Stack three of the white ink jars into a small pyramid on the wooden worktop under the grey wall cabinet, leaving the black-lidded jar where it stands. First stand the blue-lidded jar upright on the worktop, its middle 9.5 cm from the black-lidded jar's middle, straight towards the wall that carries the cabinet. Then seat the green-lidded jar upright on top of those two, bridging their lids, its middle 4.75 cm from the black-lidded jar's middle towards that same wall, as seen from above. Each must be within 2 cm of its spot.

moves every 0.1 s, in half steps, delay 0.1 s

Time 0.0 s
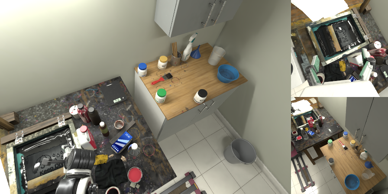C557 R416701282445583509481478596126e455637149

hold
B500498500
B500494500
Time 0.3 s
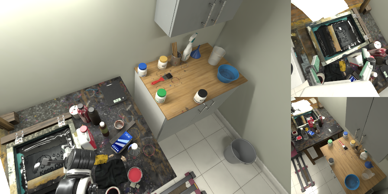C557 R416701282445583509481478596126e455637149

B500488500
B500481500
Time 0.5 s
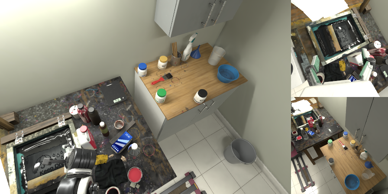C557 R417701282445583509481478596126e456637149

B500474500
B500468499
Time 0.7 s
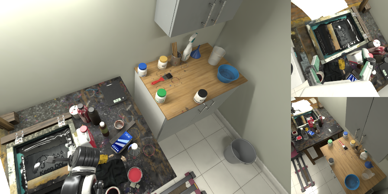C557 R421701284445583509481478596126e459637151

B500463499
B500457499
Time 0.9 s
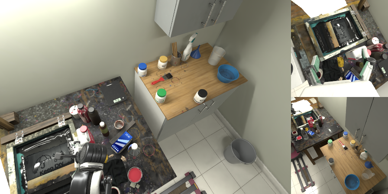C557 R429701289445583509482478596126e468637156

B500452500
B500447499
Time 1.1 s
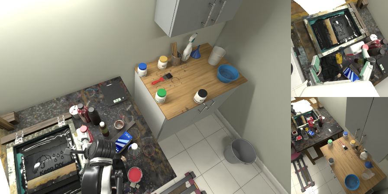C557 R436701292445583509482478596126e472637158

B500443499
B500439499
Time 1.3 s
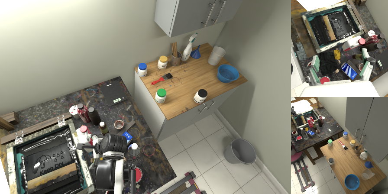C557 R446701297445583509482478596126e482637163

B500435499
B501431499
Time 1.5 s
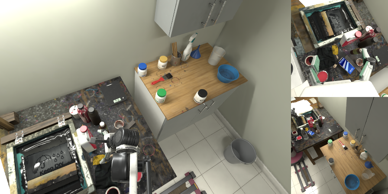C557 R458701304445583509482478596126e493637169

B501429499
B500427499
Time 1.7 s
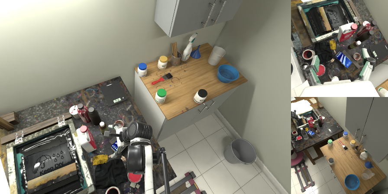C557 R471701311445583509482478596126e505637176

B500425499
B501424499
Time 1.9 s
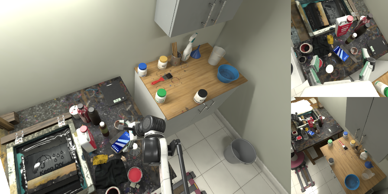C557 R485701318445583509482478596126e519637183

B501423499
B500423499
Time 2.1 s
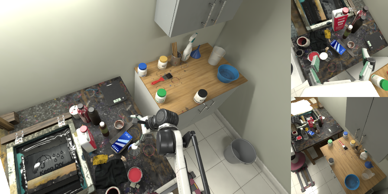C557 R499701326445583509482478596126e533637190

B500424499
B501425499
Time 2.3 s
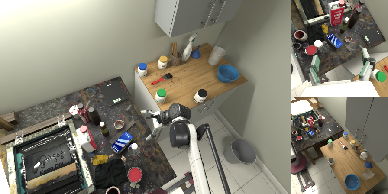C557 R514701333445583509482478596126e547637198

B501427499
B501429499
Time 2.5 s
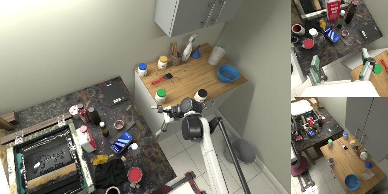C557 R531701342445583509483478596126e568637209

B501432499
B501434499
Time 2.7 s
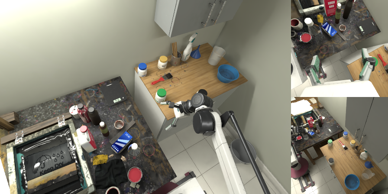C557 R540701347445583509483478596126e574637212

B501438499
B501442499
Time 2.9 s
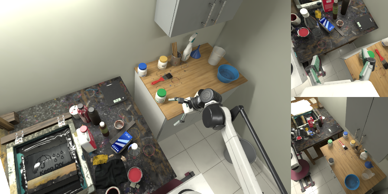C557 R553701354445583509483478596126e587637219

B501447499
B501452499
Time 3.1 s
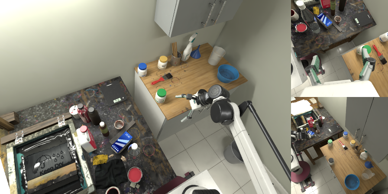C557 R563701360445583510483478596126e597637225

B500457500
B500462500
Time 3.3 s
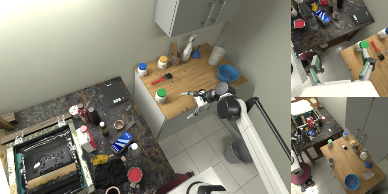C557 R574701365445583510483478596126e610637232

B501468500
B501474499
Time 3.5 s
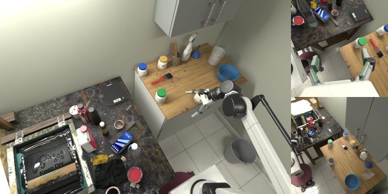C557 R580701369445583510483478596126e617637235

B500480499
B500487500
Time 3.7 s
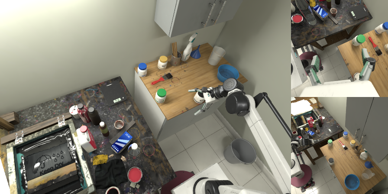C557 R584701370445583510483478596126e619637236

B500493500
hold
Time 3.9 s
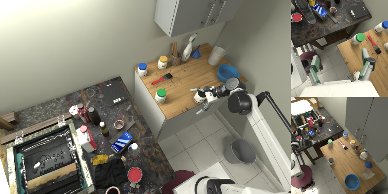C557 R586701371445583510483478596126e622637238

hold
hold
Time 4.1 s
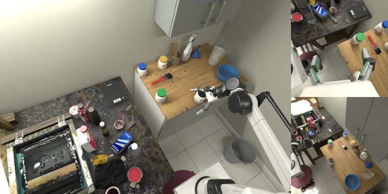C557 R586701371445583510483478596126e622637238

hold
hold
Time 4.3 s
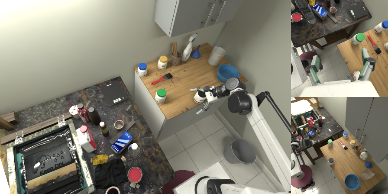C557 R586701371445583510483478596126e622637238

hold
R487506521500504502485
R473514544498510504500
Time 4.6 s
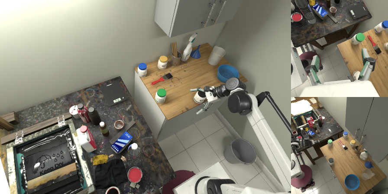C557 R586701371445583510483478596126e622637238

R455524571498516506500
R446530588497522508500
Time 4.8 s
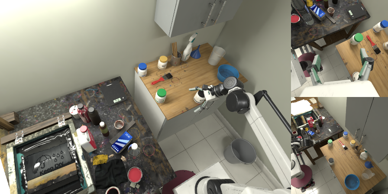C557 R583703376444582511487478597114e622636240

R438534598499526510500
R435536607497530510500
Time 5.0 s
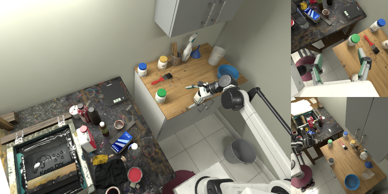C557 R578705383443581514494479598111e622636247

R433536609497532512500
R431534609497534512500
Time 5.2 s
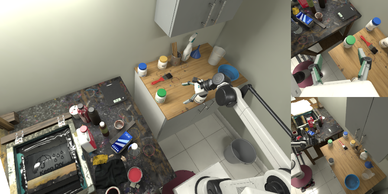C557 R571709395442579519505480598111e621636259

R433536611499536514500
R433536609499538514500
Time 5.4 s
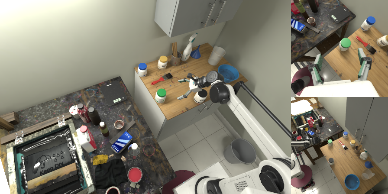C557 R567712402441578523513482597111e621636263

R433536611499538514500
R431536609497538514500
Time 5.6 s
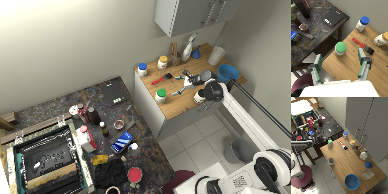C557 R561715412441575529525483595111e619637270

R431536609497538512500
R431536609497538512500
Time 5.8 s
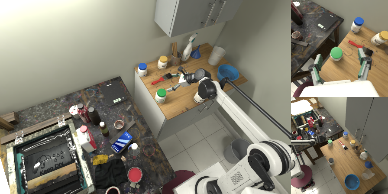C557 R555718421441573534536486592111e617638278

R431536609499538514500
R431536609499538514500
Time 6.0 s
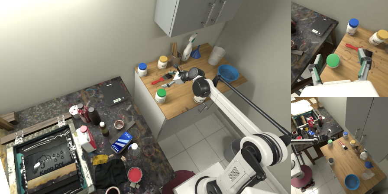C557 R549721431443572540546488588111e614640286

R431536607499536514500
R431536607497534512500
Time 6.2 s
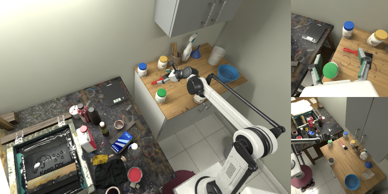C557 R543724440445570545556491582111e611643293

R429536607497532512500
R431536607499532510500
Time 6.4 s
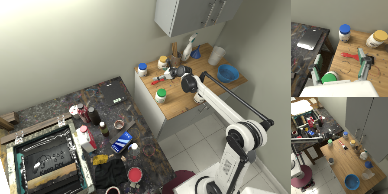C557 R537728449447569550564494577111e608647300

R431534601499528510500
R434532595499526508500
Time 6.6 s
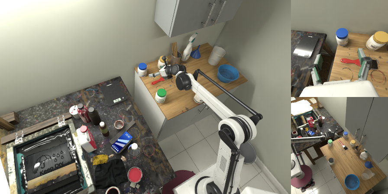C557 R531731458449567554571497570111e603651308

R439528584500518506500
R447526572500510504500
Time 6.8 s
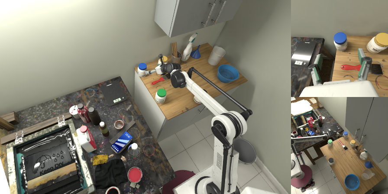C557 R525734466452567557576499565111e599656315

R458520559
R467516544
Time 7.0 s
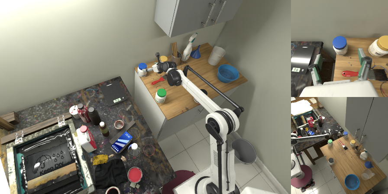C557 R520736474452566558578500563111e595664323

R480510527
R491504513
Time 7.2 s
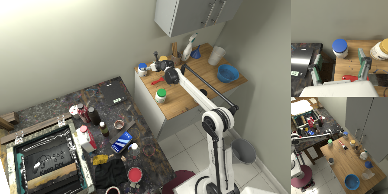C557 R518737476452566558578500563111e594665325

hold
hold
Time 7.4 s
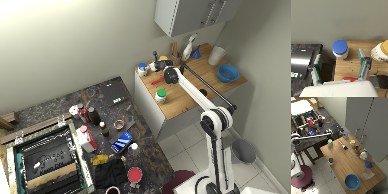C557 R517738477452566558578500563111e593667326

R489514515
R478530530502502500500
R467546544
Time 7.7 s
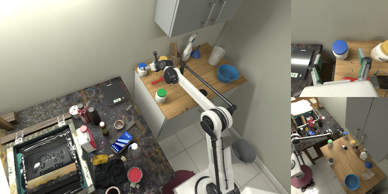C557 R516739478452566558578500563111e592669328

R463550547
R467546542
